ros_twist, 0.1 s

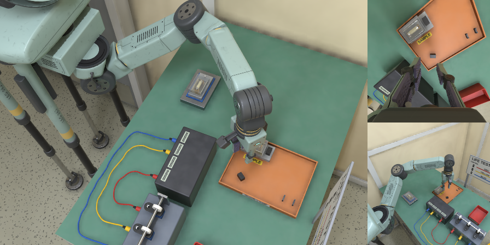R 753 -77 145, -1 0 -100, 80 -60 -1, 34. Base. Camera 870 -547 1118, -27 43 -86, 90 43 -7

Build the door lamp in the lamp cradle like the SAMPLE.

twist: {linear: {x: 0.022, y: -0.017, z: -0.151}, angular: {x: 0.00, y: 0.00, z: 0.00}}
gripper: {position: 0.034}
cmd_vel: {linear: {x: 0.000, y: 0.000}, angular: {z: 0.00}}
